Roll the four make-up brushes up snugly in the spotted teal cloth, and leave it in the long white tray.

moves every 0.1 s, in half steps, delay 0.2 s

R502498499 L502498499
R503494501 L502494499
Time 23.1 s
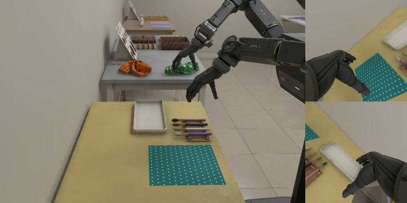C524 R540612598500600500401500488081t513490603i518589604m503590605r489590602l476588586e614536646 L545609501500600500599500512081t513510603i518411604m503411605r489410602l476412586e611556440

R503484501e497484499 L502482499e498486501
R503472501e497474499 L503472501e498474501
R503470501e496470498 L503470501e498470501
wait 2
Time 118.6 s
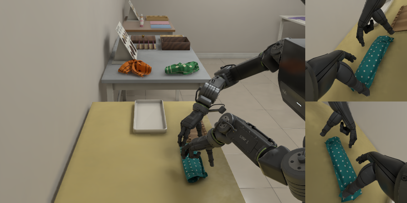C524 R539658507500600492417496444081t513489603i519589604m505590605r492534555l482532550e588622592 L541659477499600508592504462081t513510603i519411604m505411605r492466556l482467550e587612393

R496506486502518496500
hold
hold
hold
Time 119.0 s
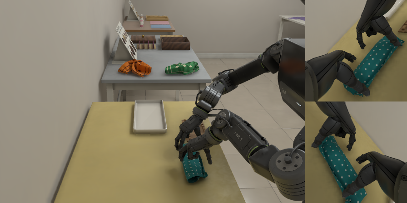C524 R537660504503600494411500455081t513489603i519589604m505590605r492534555l482532550e586625587 L540660480502600507597500476081t513510603i519411604m505411605r492466556l482467550e585615398

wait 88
R503502501500502500500 L500502500
R501518502500508500500 L492516498500508500500e497494499
R501536502500514500500 L484532498500514500500
R500546500500514500500 L484544498500514500500
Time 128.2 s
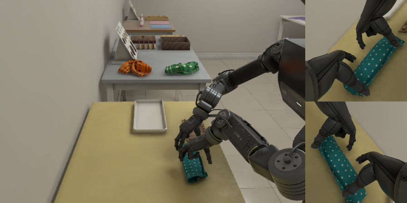C524 R537660504503600494410500456081t513489603i519589604m505590605r492534555l482532550e586625586 L540660480501600507597500476081t513510603i519411604m505411605r492466556l482467550e585615398

R502546499 L492548498500510500500
R502534499 L498536501
R503518501500502500500
hold
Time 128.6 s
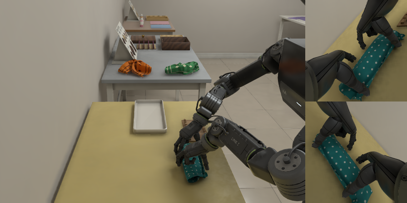C524 R537668504503600494407500462081t513489603i519589604m505590605r492534555l482532550e588629585 L538668480502600506595500469081t513510603i519411604m505411605r492466556l482467550e585616398

R501502502
L502500499
hold
hold
hold
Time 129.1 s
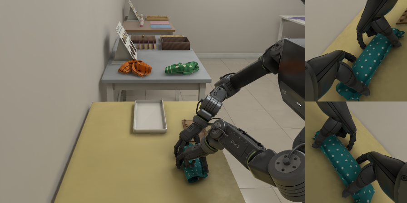C524 R537669504503600494407500463081t513489603i519589604m505590605r492534555l482532550e589629585 L538669480502600507595500469081t513510603i519411604m505411605r492466556l482467550e585616398

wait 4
R502500499 L503500501
R502502499 L503502501
R502504499 L503504501
R502506499
L500504500
L500504500m500500501
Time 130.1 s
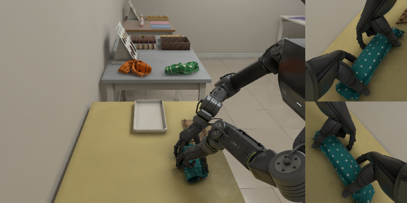C524 R537669504503600494407500463081t513489603i519589604m505590605r492534555l482532550e589629585 L538669480502600507595500469081t513510603i519411604m505411605r492466556l482467550e585617398

hold
hold
hold
hold
Rm501500501 Lm500499500
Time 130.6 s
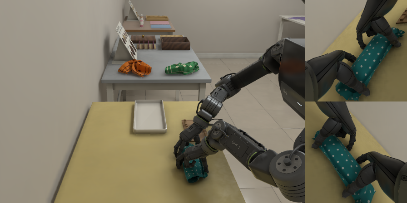C524 R537669504502600493407499463081t513489603i519589604m505590605r492534555l482532550e589630585 L538669480501600507595501469081t513510603i519411604m505411605r492466556l482467550e586617398

Rt500505501i500491501m501494500 Lt500491501i500508501m500505500
Rt500510501i500485501m500489500 Lt500485501i500514501m500511500
Rt500511501i501485501m500487500 Lt500485501i501514501m500513501
Rt500513500i501487500m500486501 L504502499t500488500i501512500m500514501
R506502501t500512500i500487500m500486501 Lt500487500i500512500m500513501
Rt500506500i500499500m500487501 Lt500486500i500511500m500512500
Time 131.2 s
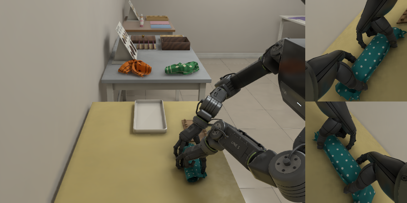C524 R537669504502600493407499463069t513498604i520576605m505584604r492534555l482532550e589630585 L537669480501600507595501469063t513496605i520425605m506417605r492466556l482467550e585617398

Rt500498500m500487500 Lt500499500i500511500m499512500
Rm500488500 Li500505500m499512500
Rm500488500 L503502501t500507500i500504500m500512501
Rt500502500i500499500m500495501 Lt500501500i500501500m500506501
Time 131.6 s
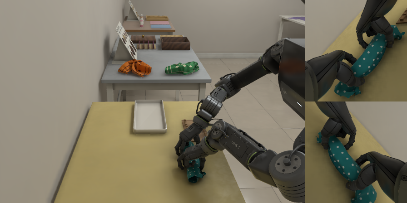C524 R537669504502600493407499463057t513503604i520573605m506572605r492534555l482532550e589630585 L538669480501600507595501469042t512487605i520437606m506428605r492466556l482467550e585617398

Rt500510500i500495500m499500500r500500499 Lt501491499i499504499m500501500r500500499
Rt500518500i499491500m499498500r500500497l501500498 Lt501483498i499507499m500503499r500500497l500500498
Rt501521499i499489500m499494499 Lt501479496i499510498m500507498
Rt501519498i499489499m500491499 Lt501483496i499510498m500508498l501500498
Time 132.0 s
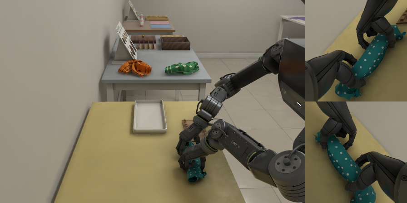C524 R537669504502600494407500463053t513504604i520572605m506566605r492534555l482532550e589630585 L538669480501600507595501469040t513489605i520440605m505433605r492466555l482467550e585617398

Rt501517497i500490499m500490499r500500498l501500498 Lt501485497i499512498m500507499r500500498l501499498
R498502501t501516496i500491498m500491498r500500498 Lt500486497r500500498
Rt501513497i500492499m500492499r500500498l500500498 L502502499t500487497i499513497m500503500r500500498l500500498
Rt500507498i500493499m500494499r500500498l500500498 L502502499t499495499i500508498r500500498l500500498
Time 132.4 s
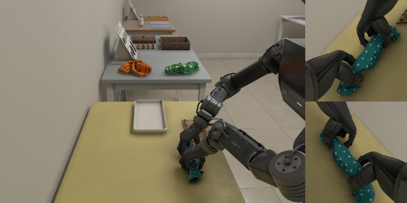C524 R538669504503600494407500463026t513521604i519560605m505558604r492534552l483532548e589629585 L538669480502600507595500469023t514477603i519442605m505441603r492466552l483467547e585617399

R503502501t499502500i500496500m500498501r500500498 Lt499504502i501504500m500497502r500500498
Rt499499500i500497500r500500498l500501498 Lt498506502i501503500m500495502r499499499l500499499
Rt499497501i500498501m500502502r500501498l500501499 Lt498504501i500503500m500497501r499499501l500500501
Rt499498501m500501501r500501500l500501500 Lt499501500i500503500m500499501r500500503l500500503
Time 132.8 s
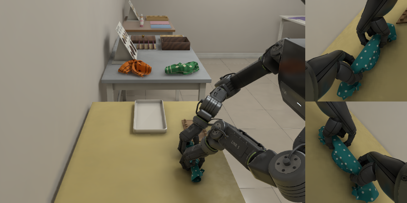C524 R537669504503600494407500463014t514527603i520556604m505551603r492534550l483533545e589630585 L538669480502600507595500469018t514476604i520447605m505442604r492466550l482467545e585617398

Ri500498500l500501501 Lr500500503
Rr500500502l500500502 Lr500500503l500500503
Rm500500501r500500502l500500502 Lr500500502
Rt500499500r500500503
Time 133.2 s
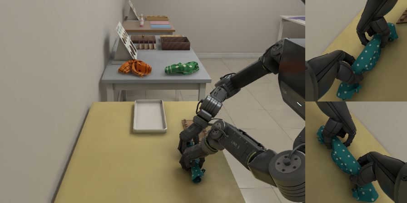C524 R537669504502600493407500463016t513525604i520555605m505552604r492535549l482534545e589629585 L538669480502600507595500469020t513478604i520449606m505441605r492466552l482467547e585617398

Ri500499500l500500502
Rr500499502
Rt500503500i500498500m500499500 Lt500495499i499504499m500501500
Ri500497500r500500499l500500499 Lt500493499i499505499r500500498l500500498
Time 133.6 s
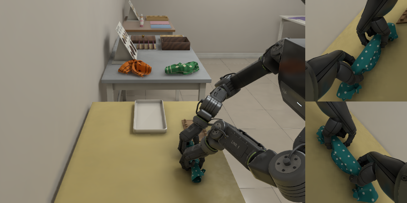C524 R537669504502600494407500463016t513524604i520554605m505551604r492535552l482534547e589629585 L538669480502600507595500469020t513478604i520449606m505442605r492466554l482467549e585617398

Rt500504499 Lm500502500
Rt500504499m500498500r500500498l500500498 Lr500500498
Ri500496499r500500498 Lr500500498l500500498
Lt500494499i499506499m500501500
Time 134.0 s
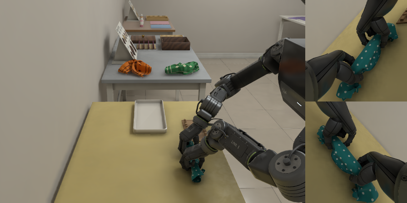C524 R537669504502600494407500463015t513525604i520554605m505551604r492534552l482534547e589629585 L538669480502600507595500469018t513477604i520449606m505443605r492466553l482466547e585617398

Rr499501499 Lr500499498
Li499506498
Lt499494499
Lt499495499
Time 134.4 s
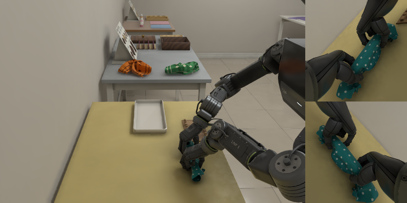C524 R537669504502600493407500463014t513525604i520553605m505549604r492535550l482534546e589630585 L538669480502600507595500469017t514477605i520449606m505444605r492466551l482466546e585617398

Lt499496499i500505499r500500501l501500501
Lt499497499r500501502
Lm500499500
Ll500500501
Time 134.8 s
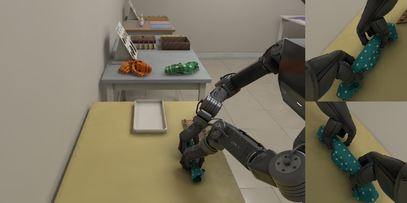C524 R537669504502600493407500463014t514525604i520553605m505549604r491535550l482534546e589630585 L538669480502600507595500469017t514476605i520449606m505444605r492465550l482466546e585617398

Lr500500501l500500501
Lt499494499i499505498m500501500
Lt499493499i499506498
Lr500500499l500500499
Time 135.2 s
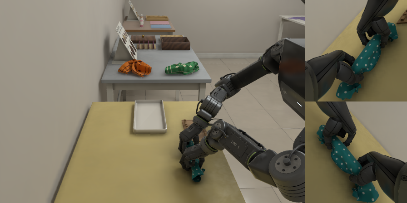C524 R537669504502600493407500463014t514525604i520553605m505549604r491535550l482534546e589630585 L538669480502600507595500469018t514477604i521449606m505443605r492466552l482467547e585617398

Lr500500498
Lt499497499i499504499m500499500r500500499
Lr500500501l500500501
Lt499498499
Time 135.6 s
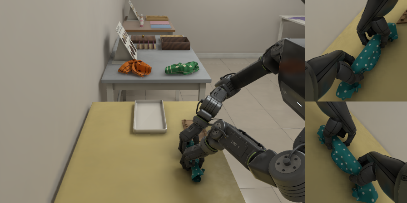C524 R537669504502600493407500463014t514525604i520553605m505549604r491535550l482534546e589630585 L538669480502600507595500469017t514477605i521449606m505444605r492466551l482467546e585617398

Lt499496499i499505499r500500502
Lt499493499i499506499m500501500r499500500
Lm500502500r500500499l501500499
Li499506498r500500498
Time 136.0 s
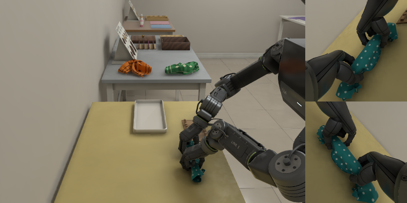C524 R537669504502600493407500463014t514525604i520553605m505549604r491535550l482534546e589630585 L538669480502600507595500469018t514477604i520449606m505443605r492466552l482467547e585617398

Ll500500498
Lt499495499l500500499
Rl501500500 Lt499496499i499505499m500499500
Rt499503500 Lr500500501l500500501
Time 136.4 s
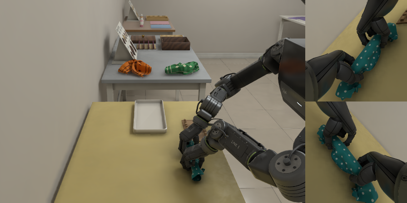C524 R537669504502600493407500463014t514525604i520553605m505549604r491535550l482534546e589630585 L538669480502600507595500469017t514476605i520449606m505445605r492466551l482467546e585617398

Lt499497499l500500502
Rr500500501 Lm500499500r500500502
Rt499502500i499497500
Rt499501500m500500501l500500501 Li500504499l501500501
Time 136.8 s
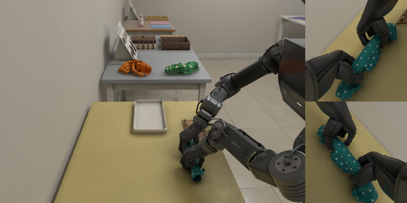C524 R537669504503600493407500463013t514526604i520553605m505549604r491535550l482534546e589629585 L538669480502600507595500469018t514477605i520449606m505444605r492466552l482467547e585617398

Rr500499502 Lr500500501
Rt499500500i500498500l500500502
Rr500499502
Rr500500502l501499502
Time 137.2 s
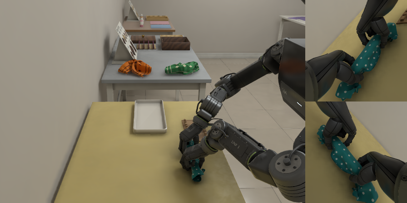C524 R537669504503600493407500463014t513525604i520553606m505549605r491535551l482534546e589629585 L538669480502600507595500469018t514477604i520450606m505444605r492466553l482467548e585617398

Ri500498499
Rr500500502
hold
hold
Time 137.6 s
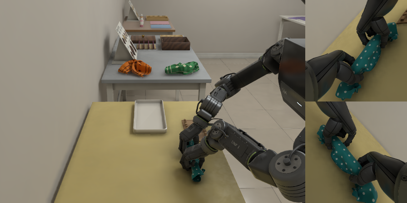C524 R537669504502600494407500463014t513524605i520553606m505549605r491534553l482533548e589629585 L538669480502600507595500469018t514477604i520450606m505444605r492466553l483467548e585617398

R503490501 L503490501
R503474501 L503474501
R499458503 L502458503
R499446506 L500446507
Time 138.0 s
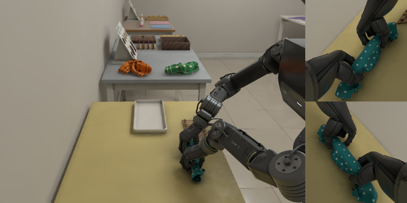C524 R537669504503600494407500463014t513524605i520553605m505549605r491534554l482533549e589629585 L538669480502600507595500469018t514477604i521450606m505444605r492466553l483467548e585617398

R497442514 L497442514
R494438523e480458525 L492440524
R487438535e481444536 L488440536
R482440545e480430546 L483440547
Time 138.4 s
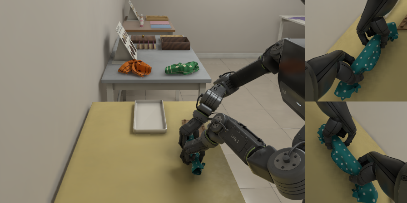C524 R537662505503600494407500463015t513524605i520552605m505549605r491534554l482533549e587627586 L538662480502600507595500469018t514477604i521449607m505444605r492466553l483467548e584614398

R479444552e486428548 L482444552e452466543
R481450551e493438545 L481448551e452458543
R486462538 L486462538e463462531
hold
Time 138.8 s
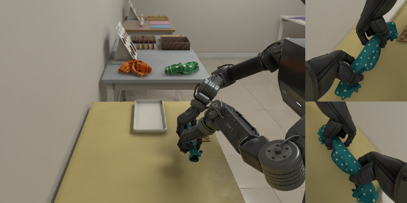C524 R534653510503600494407500463014t513524605i520552605m505549605r491534554l482533549e584618592 L535653487502600506595500469018t514477604i521449607m505444605r492466553l483467548e578611403

hold
hold
hold
hold
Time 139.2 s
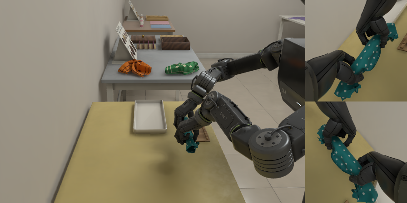C524 R532649515503600494407500463014t513524605i520552605m505549605r491534554l482533549e584613596 L533649491502600506595500469018t514477604i521449607m505444605r492466554l483467548e574606407

hold
hold
hold
hold
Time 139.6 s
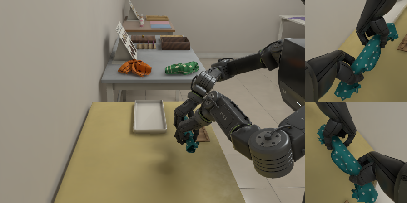C524 R532648515503600494407500463014t513524605i520552605m505549605r491534554l482533549e584613596 L533649491502600506595500469018t514477604i521449607m505444605r492466554l483467548e574606407

hold
hold
hold
hold
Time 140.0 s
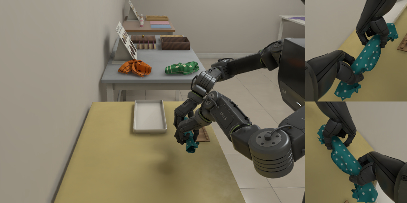C524 R532649515503600494407500463014t513524605i520552605m505549605r491534554l482533549e584613596 L533649491502600506595500469018t514477604i521449607m505444605r492466554l483467548e574606407

hold
hold
hold
hold
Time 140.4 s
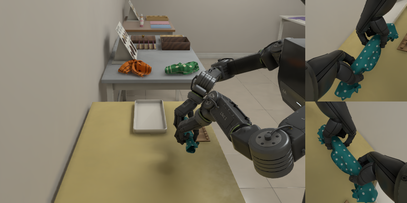C524 R532649515503600494407500463014t513524605i520552605m505549605r491534554l482533549e584613596 L533649491502600506595500469018t514477604i521449607m505444605r492466554l483467548e574606407

hold
hold
hold
hold
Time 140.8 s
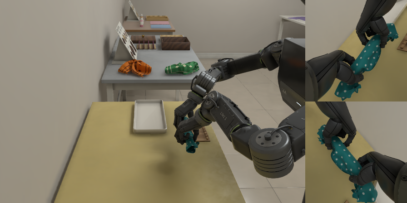C524 R532649515503600494407500463014t513524605i520552605m505549605r491534554l482533549e584613596 L533649491502600506595500469018t514477604i521450607m505444605r492466554l483467548e574606407

hold
hold
hold
hold
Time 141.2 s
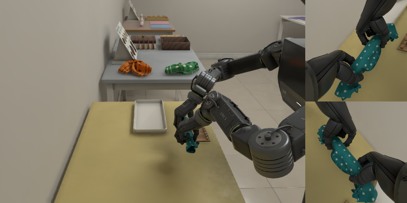C524 R532649515503600494407500463014t513524605i520552605m505549605r491534554l482533549e584613596 L533649491502600506595500469018t514477604i521450607m505444605r492466554l483467548e574606407

hold
Lt499497500
Ll500500501
hold
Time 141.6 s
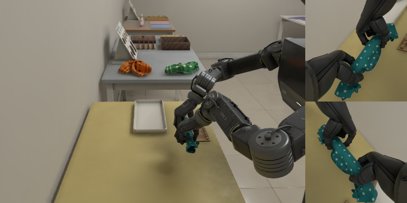C524 R532649515503600494407500463014t513524605i520552605m505549605r491534554l482533549e584613596 L533649491502600506595500469018t514477605i521450607m505444605r492466554l483467548e574606407

hold
Lr500500501
hold
hold
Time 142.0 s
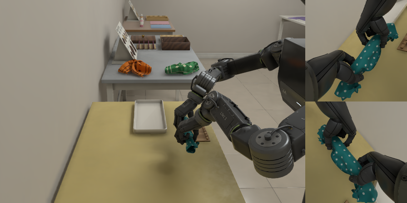C524 R532649515503600494407500463014t513524605i520552605m505549605r491534554l482533549e584613596 L533649491502600506595500469018t514478605i521450607m505444605r492466554l482467549e574606407

hold
hold
hold
hold
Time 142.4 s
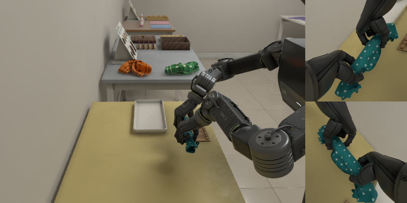C524 R532649515503600494407500463014t513524605i520552605m505549605r491534554l482533549e584613596 L533649491502600506595500469018t514478605i521450607m505444605r492466554l482467549e574606407

hold
hold
hold
hold
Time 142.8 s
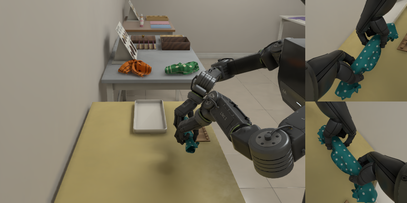C524 R532649515503600494407500463014t513524605i520552605m505549605r491534554l482533549e584613596 L533649491502600506595500469018t514478605i521450606m505444605r492466554l482467549e574606407

hold
hold
hold
hold
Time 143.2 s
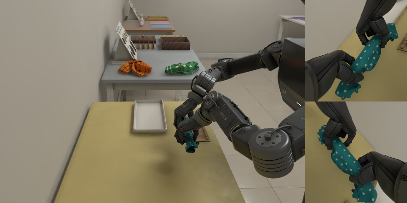C524 R532649515503600494407500463014t513524605i520552605m505549605r491534554l482533549e584613596 L533649491502600506595500469018t514478605i521450606m505444605r492466554l482467549e574606407

hold
hold
hold
hold
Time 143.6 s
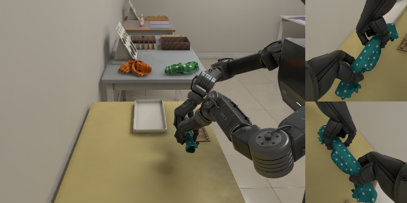C524 R532649515503600494407500463014t513524605i520552605m505549605r491534554l482533549e584613596 L533649491502600506595500469018t514478605i521450606m505444605r492466554l482467549e574606407

hold
hold
hold
hold
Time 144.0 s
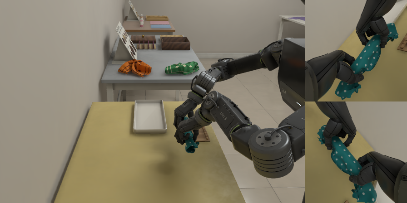C524 R532649515503600494407500463014t513524605i520552605m505549605r491534554l482533549e584613596 L533649491502600506595500469018t514478605i521450606m505444605r492466554l482467549e574606407

B500497500
B501487500
B501474500
B502462500
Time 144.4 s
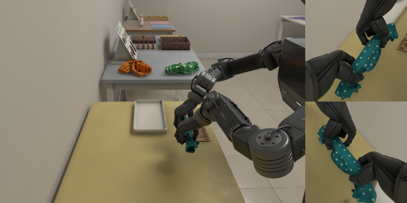C524 R532648516503600494407501463014t513524605i520552605m505549605r491534554l482533549e584613597 L533649492502600507595500469018t514478605i521450606m505444605r492466554l482467549e574606409

B502451500
B502442500
B502437500
B503435500
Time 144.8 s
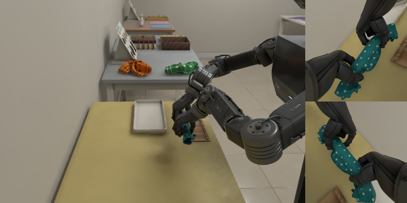C524 R531649532503600494407500463014t513524605i520551605m505549605r491534554l482533549e583613610 L532649509502600507595500469018t514478605i521450606m505444605r492466554l482467549e572606422

B503435500
B503437500
B502443500
B502452500
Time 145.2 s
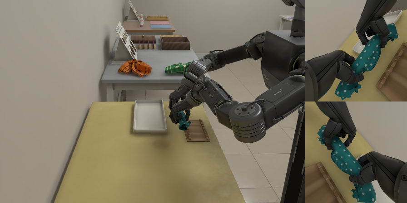C524 R529649559503600494407500463014t513524605i520551605m505549605r491534554l482533549e581613636 L530649535502600506595500469018t514478605i521450606m505444605r492466554l482467549e571606448

B501463500
R503498493 B501476500
B500489500
hold
